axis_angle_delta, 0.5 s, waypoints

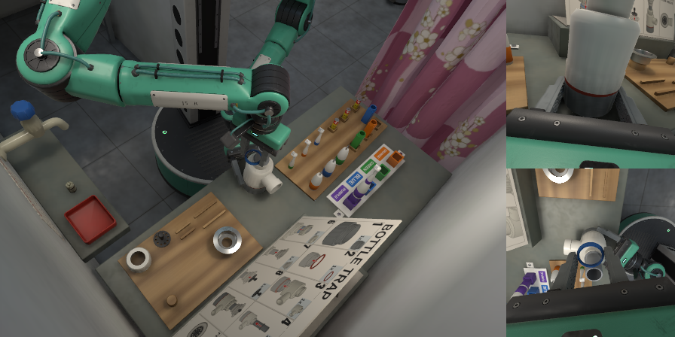R 560 -218 1008, 0 -1 -100, -91 -42 1, 40. L 537 -175 820, 97 -23 -9, -23 -97 1, 71. Base. Camera 887 -514 1696, -37 34 -86, 52 85 11

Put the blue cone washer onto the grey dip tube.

right position: -1.6 3.7 -0.4; rotation: 0.76 0.54 0.35 0.2; gripper: 3.7
left position: 0.0 0.0 0.0; rotation: -0.13 0.80 0.59 0.1; gripper: 6.4
base: 0.0 0.0 0.0
